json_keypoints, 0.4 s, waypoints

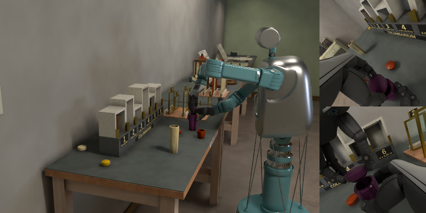R 501 182 62, 39 84 -38, 91 -43 0, 44, tips 15 16 124, 21 76 125, 4 76 125. L 500 186 126, -1 0 -100, -17 -99 0, 42, tips 15 -18 124, 21 -76 125, 4 -74 125. Base. Camera 94 2041 612, 30 -92 -25, -95 -32 1
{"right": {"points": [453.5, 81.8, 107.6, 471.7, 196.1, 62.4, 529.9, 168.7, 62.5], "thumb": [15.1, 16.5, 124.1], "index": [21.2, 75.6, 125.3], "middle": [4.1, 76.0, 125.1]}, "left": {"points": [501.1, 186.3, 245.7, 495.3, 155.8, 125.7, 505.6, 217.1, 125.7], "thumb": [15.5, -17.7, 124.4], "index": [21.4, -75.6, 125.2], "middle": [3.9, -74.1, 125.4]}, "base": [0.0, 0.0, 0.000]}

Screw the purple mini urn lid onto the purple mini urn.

{"right": {"points": [453.5, 81.7, 107.6, 478.2, 192.9, 62.5, 523.3, 171.7, 62.5], "thumb": [16.2, 32.9, 121.2], "index": [20.3, 64.7, 123.4], "middle": [4.3, 70.4, 124.0]}, "left": {"points": [497.2, 186.5, 242.1, 495.9, 163.3, 122.0, 503.8, 210.0, 122.2], "thumb": [16.0, -34.2, 121.5], "index": [21.2, -64.8, 123.3], "middle": [4.1, -68.8, 124.2]}, "base": [0.1, 0.3, 0.000]}
